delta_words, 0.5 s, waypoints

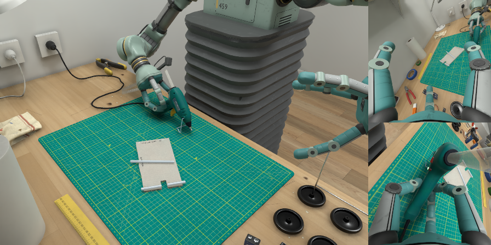R -55 486 779, 51 58 -64, -72 -12 -69, 17, tips 0 -25 147, 7 10 142, -8 9 142. L 206 254 413, -95 18 25, 26 1 97, 142, tips 0 82 147, 71 -41 147, -71 -41 147. Camera 539, 1 58 82, 100 -1 0

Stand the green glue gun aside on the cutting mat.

R left 49 up 33 near 19 cw 5 tipright 1 close 15t500527487i487487489m514487489 L right 0 tipaway 0
